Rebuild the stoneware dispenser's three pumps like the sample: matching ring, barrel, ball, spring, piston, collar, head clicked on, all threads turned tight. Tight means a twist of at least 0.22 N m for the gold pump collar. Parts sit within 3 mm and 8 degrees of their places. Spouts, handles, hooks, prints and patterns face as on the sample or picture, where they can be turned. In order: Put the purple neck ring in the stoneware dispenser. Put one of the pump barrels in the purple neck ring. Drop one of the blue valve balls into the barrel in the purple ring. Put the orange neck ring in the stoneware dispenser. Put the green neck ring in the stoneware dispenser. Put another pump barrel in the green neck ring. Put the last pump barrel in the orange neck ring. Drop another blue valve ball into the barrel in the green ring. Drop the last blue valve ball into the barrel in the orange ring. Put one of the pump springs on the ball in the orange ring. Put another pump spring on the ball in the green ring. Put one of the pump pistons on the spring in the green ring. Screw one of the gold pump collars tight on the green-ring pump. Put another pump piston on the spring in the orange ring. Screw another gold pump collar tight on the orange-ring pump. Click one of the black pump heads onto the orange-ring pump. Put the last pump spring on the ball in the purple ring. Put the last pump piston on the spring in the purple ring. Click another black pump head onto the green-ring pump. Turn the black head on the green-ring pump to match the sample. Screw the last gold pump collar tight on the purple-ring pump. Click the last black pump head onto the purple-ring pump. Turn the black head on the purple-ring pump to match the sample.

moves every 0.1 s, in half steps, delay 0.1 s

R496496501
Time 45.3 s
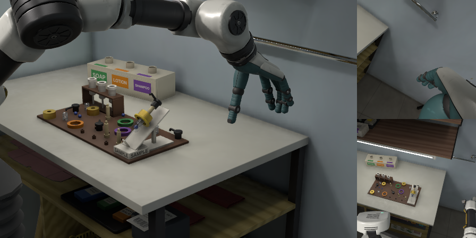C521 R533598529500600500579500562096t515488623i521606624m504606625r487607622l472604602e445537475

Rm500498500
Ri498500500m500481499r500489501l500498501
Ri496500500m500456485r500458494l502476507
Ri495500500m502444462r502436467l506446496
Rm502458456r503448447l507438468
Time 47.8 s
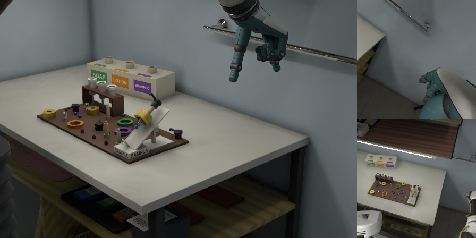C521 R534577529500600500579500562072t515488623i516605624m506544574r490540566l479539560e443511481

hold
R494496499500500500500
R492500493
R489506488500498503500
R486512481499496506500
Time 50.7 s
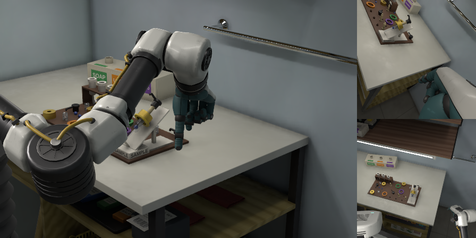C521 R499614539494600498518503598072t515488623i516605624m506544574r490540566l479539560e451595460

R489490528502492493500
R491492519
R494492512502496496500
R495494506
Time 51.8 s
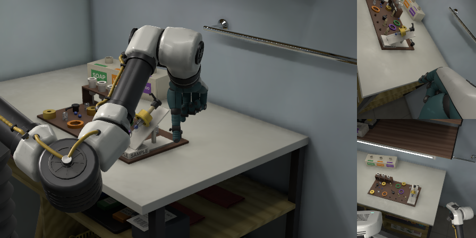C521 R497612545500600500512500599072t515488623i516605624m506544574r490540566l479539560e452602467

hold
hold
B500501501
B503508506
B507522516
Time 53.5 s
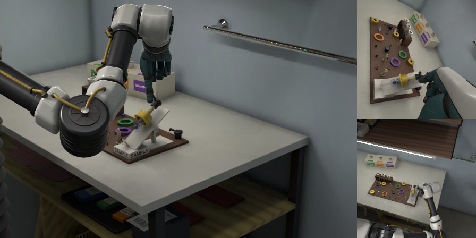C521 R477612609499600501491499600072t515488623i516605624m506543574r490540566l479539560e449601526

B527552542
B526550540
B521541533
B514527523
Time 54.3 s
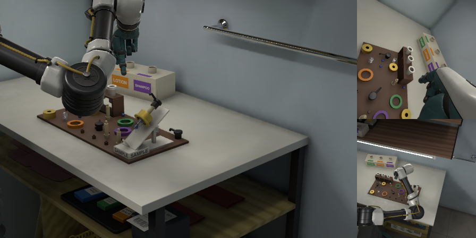C521 R454612662500600500475500597072t515488623i516605624m506543574r490540566l479539560e442600571

hold
hold
hold
hold
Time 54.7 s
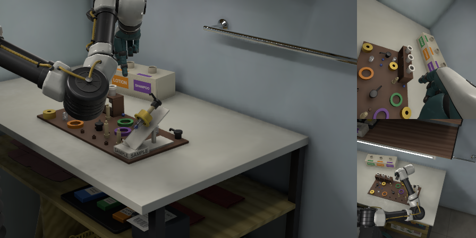C521 R455612661500600500475500597072t515488623i516605624m506543574r490540566l479539560e442602572

hold
hold
hold
R496506501500504500500t500504501i500496501
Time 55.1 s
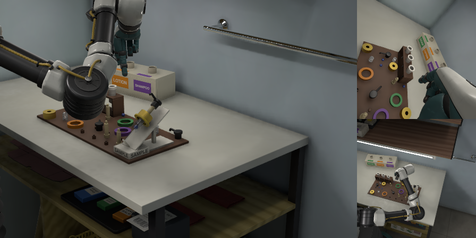C521 R455612661500600500475500597072t515488623i516605624m506543574r490540566l479539560e442602572

R496518501500508500500t500512501i500489501
R498540497500518500500t500511501i500488501
R498554497500528500500t500506501i500494501
R498560497499534498500t500523501i500477501m500500498r500500498l500500498
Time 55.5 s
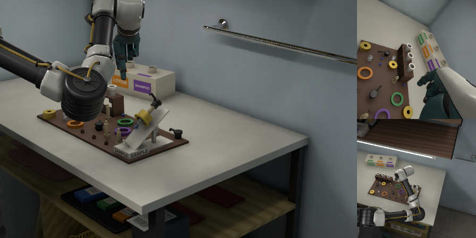C521 R455616661499600500481500598056t515498624i516595625m506543574r490540566l479539560e441602569

R497558500502536499500t500506501i500493501m501500500r500500499l501500500
R497556500502538499500t501523499i501477498m500500498r500500498l500500498
R496556498500538500500t500493499i500509499m500500501r500500501l500500501
R497554500500538500500
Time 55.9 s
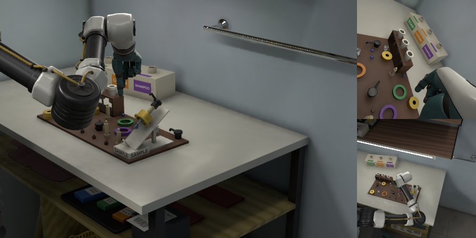C521 R455628660500600500505500600035t515511626i516580626m506543573r490540565l479539559e437605562

R497556500499538498500
R496558498499536498500
R496562498499536498500
R499562498499532498500
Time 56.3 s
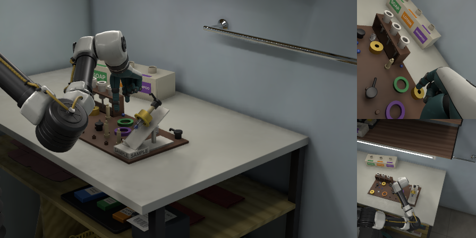C521 R455640660500600500531500595046t515505625i515589626m506544574r490540566l478539559e428621565

R497558500500526500500
R497544500
R497530500499506498500
R498514501
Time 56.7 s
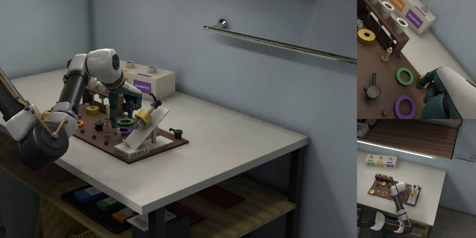C521 R455652660499600501547500588047t515504625i515589626m506544574r490540566l478539559e415633569

hold
hold
hold
R497500500t500503500i500496500
R499506498
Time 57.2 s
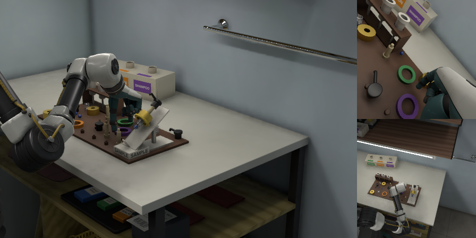C521 R455654660500600500548500588047t515504625i515589626m506544574r490540566l478539559e413635571

R499514498
R498518501502498499500t500503500i500496500
R497516502
R497512500t500503500i500496500
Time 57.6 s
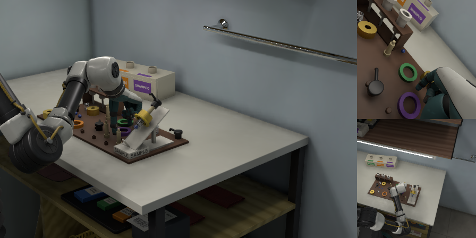C521 R455657660500600500547500588042t515507625i515585626m506544574r490540566l478539559e412636570

Rt500503500i500496500
Ri500496500
Rt500502500i500495500
Rt500503500i500495500
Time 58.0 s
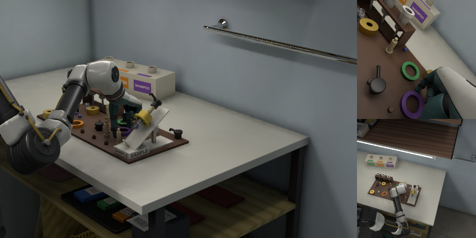C521 R455659659500600501547499588036t515510625i516580626m506544574r490540566l478539559e410637570

Ri500495500
Rt500504500i500495500
Rt500504500i500494500
R498496501t500500499i499497500
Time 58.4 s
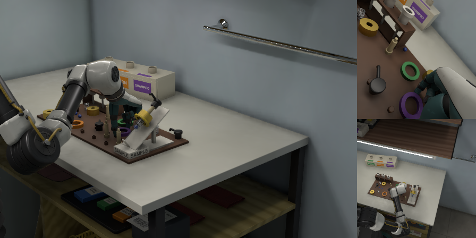C521 R455659659500600501547499588031t515513625i516575626m506544574r490540566l478539559e411637569

R498486501t500504499i500495499
R500474503t501509499i501492498m500500497r500500497l501500498
R516460511500502500500t501513499i502489497
R535450521500506500500m500500497r500500497l501501497
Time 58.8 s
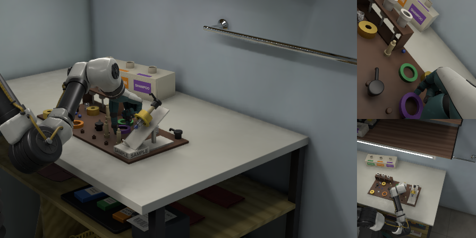C521 R455657660501600501547499588029t515513624i515572626m506544573r490540566l478539559e412636570

R557442533500510500500t501513499i501488498m500500497r500500497l501500497
R573436541500514500500m500500497r500500497l501500498
R579436546500518500500m500500497r500500497l500500498
R586438549500522500500
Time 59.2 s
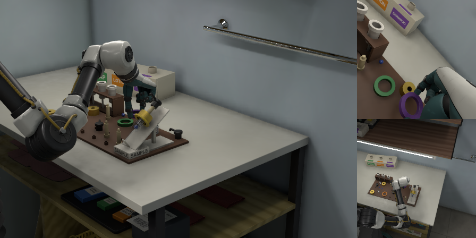C521 R467645666500600501553499585028t515514624i516572625m506544569r490540561l479540555e419633581

R587444550499524498500m500500497r500501497l500500498
R590448551500524497500
R590454551500524497500m500500497r500501497l500501498
R590462548500522497500
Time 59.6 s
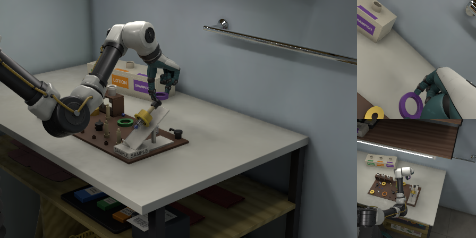C521 R483636675500600500565500576028t515514624i515572626m506544566r490541559l479540553e424628603

R584468547499518498500t500512498m500501498r500501498l500501498
R574476540500514497500
R554482530500510497500
R533490518500506497500m500501499r499502499l500501500
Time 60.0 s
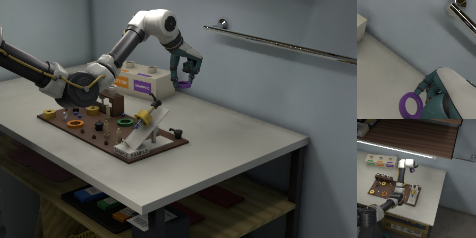C521 R500630685500600500574500568029t515514624i515572626m506544563r490541556l478541551e428616622

R515494507
hold
hold
hold
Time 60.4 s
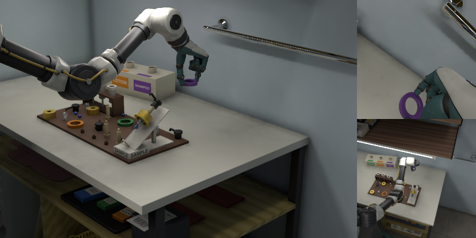C521 R505629687500600500575500566029t515514624i515572626m506545563r490543556l478542551e429612626

B500500501
B500500509
B500500525
B500500543
B500500557
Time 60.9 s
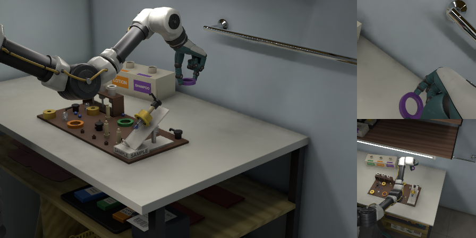C521 R502629692501600501573499568029t515514624i515572626m506545563r490543556l478542551e428612628

B500500566
B500500570
B500500568
B500500563
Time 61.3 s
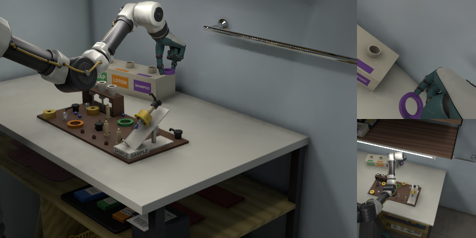C521 R487629718500600501562499578029t515514624i515572626m506545563r490543556l478542551e422612646

B500500551
B500500534
B500500516
hold
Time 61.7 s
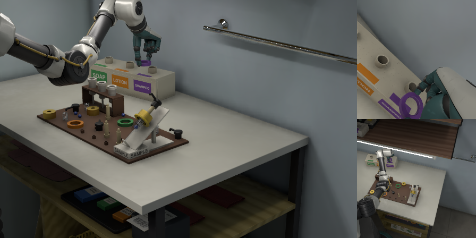C521 R465629744501600500548499588029t515514624i515572626m506545563r490543556l478542551e415612660

hold
hold
hold
Rt502512499
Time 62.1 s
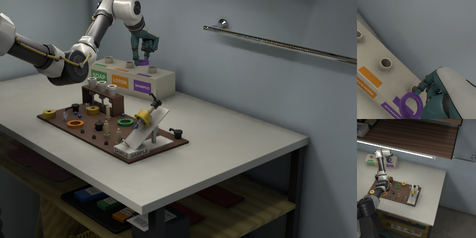C521 R465629745501600501547499588029t515514624i515572626m506545563r490543556l478542551e415612661

hold
hold
R505498506
R516500518
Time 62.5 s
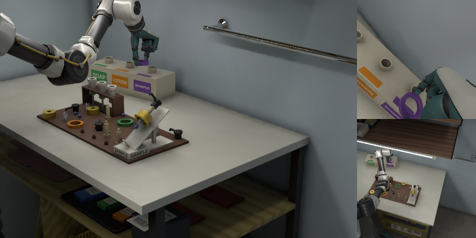C521 R465629745500600501547499588029t516514624i515572626m506545563r490543556l478542551e415612661

R528504534
R535506541500502500500
R530506537
R521502525
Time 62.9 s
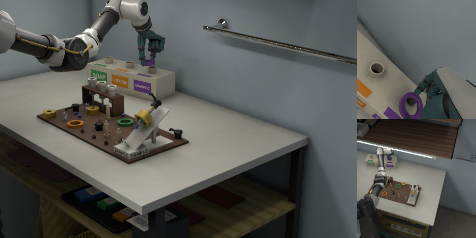C521 R470631751500600500547500588029t516514624i515572626m506545563r490543556l478542551e415604667

R508498511
hold
hold
hold
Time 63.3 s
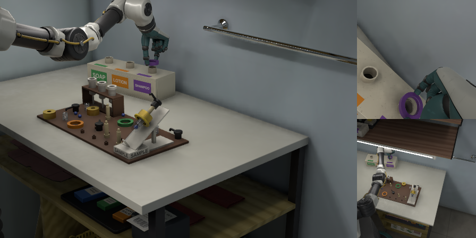C521 R473631755500600500548500588029t516514624i515572626m506545563r490543556l478542551e414598670

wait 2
R498494497
R496494495
hold
Rt500513498
hold
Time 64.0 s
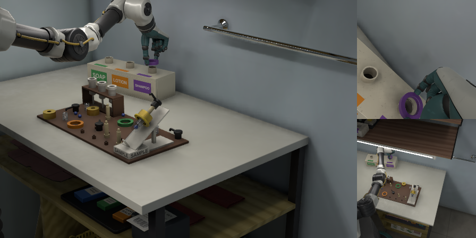C521 R473631755500600500548499588029t516514624i515572626m506545563r490543556l478542551e414598670

hold
R500502500
R500508500
R500514500502500499500
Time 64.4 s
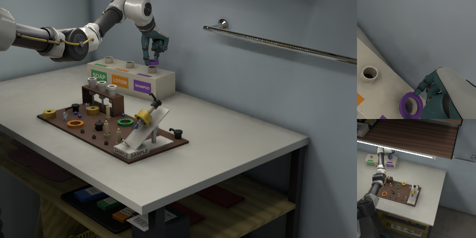C521 R473631755500600501548499588029t515515624i515572626m506545563r490543556l478542551e414598670

R499518498
R499522498
R498522497
R496518498
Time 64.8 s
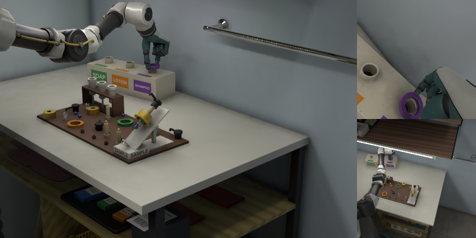C521 R474636755501600501548499588029t515515624i515572626m506545563r490543556l478542551e414599670

R496512498
R496506498
hold
hold
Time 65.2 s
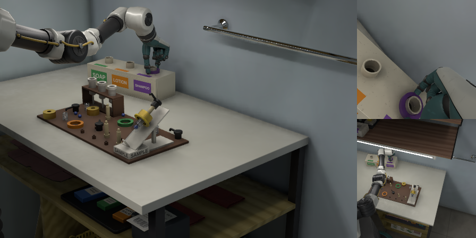C521 R473639755501600501548499588029t515515624i515572626m506545563r490543556l478542551e414599670

hold
R498494497t500506500i500494499
R498492497t500499500i500499500
Rt500498500i500502500
R498492497t500496500i500504500
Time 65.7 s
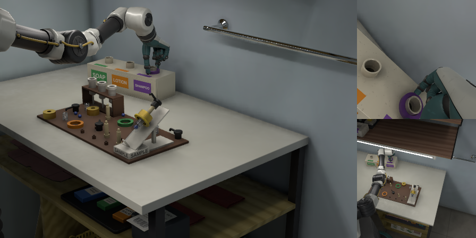C521 R473639755501600501548499588031t515513624i515573626m506545563r490543556l478542551e414599670

R498484497t500493500i500512500m500499503r500499502l500499501
R496472495t500495500i500510500m500499506r501497503l501498505
R493460490t501500500i500506500r500499505l500499503
R487458480t500503500m500500506r500499503l501498505
